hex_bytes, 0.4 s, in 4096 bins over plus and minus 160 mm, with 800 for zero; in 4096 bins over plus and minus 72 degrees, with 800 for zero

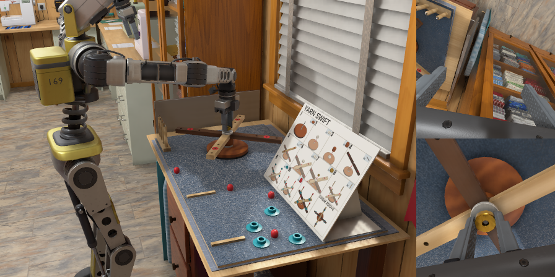R 61 662 1701, 0 100 0, 56 0 83, 27. L -335 341 2002, 23 97 11, -43 0 90, 110. Base. Camera 778, -1 39 92, 100 2 0

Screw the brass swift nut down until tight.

7FB8098038007FDCFBFFC800800800800800800000800800800
